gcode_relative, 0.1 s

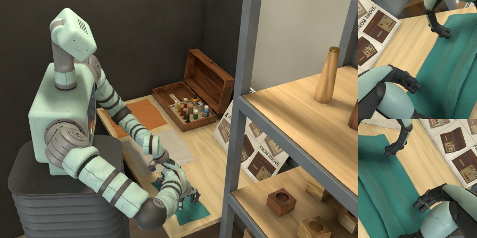R 415 -81 31, -10 -8 -99, 75 65 -13, 50, tips 13 8 104, 18 70 105, 3 73 105. L 359 51 33, -13 -2 -99, -99 -8 13, 53, tips 13 -6 105, 17 -70 106, 3 -72 105. Base. Camera 312 -1149 1218, 5 81 -59, 100 -6 0

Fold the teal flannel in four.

T1 G91 G1 X-3.0 Y-5.1 Z2.0 A0.0 B-0.6 C-1.9 S27.7
T1 M100 (thumb) 0.0 3.0 0.0
T1 M100 (index) 0.0 -2.0 0.0
T1 M100 (middle) 0.0 -2.5 0.0
T2 G91 G1 X-7.0 Y1.2 Z2.2 A0.2 B-1.0 C0.5 S34.3
T2 M100 (thumb) 0.0 -2.8 0.1
T2 M100 (index) 0.0 3.1 0.1
T2 M100 (middle) 0.1 2.5 0.0
